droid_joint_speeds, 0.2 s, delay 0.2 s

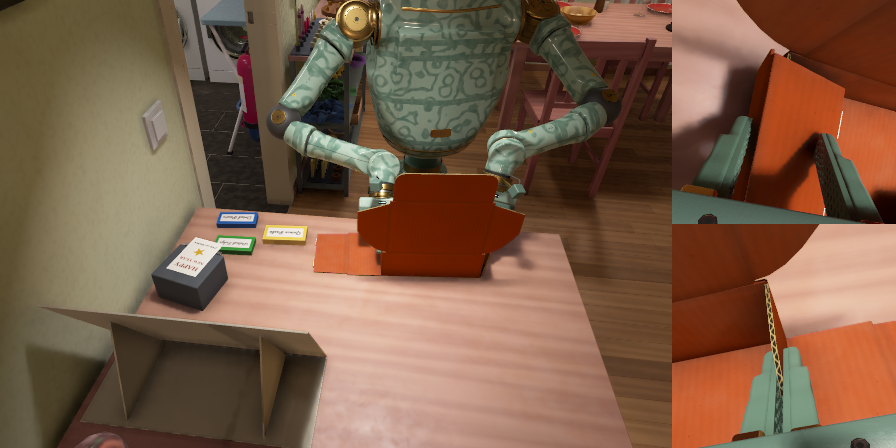R joints 37 44 -69 112 16 -82 105, 505 -220 46, 78 -9 -62, -11 -99 1, 2. L joints 70 21 -87 93 67 -72 94, 520 1 78, 39 -29 -87, -13 -96 26, 48. Torso joints 351. Base. Camera 1371 -395 826, -78 6 -63, 8 100 -1

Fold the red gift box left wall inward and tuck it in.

[0.00, 0.00, 0.00, 0.00, 0.00, 0.01, 0.00, 1.00, 0.03, -0.23, -0.11, -0.18, -0.02, -0.26, 0.12, 0.58, 0.000, 0.000, 0.000, 0.00]
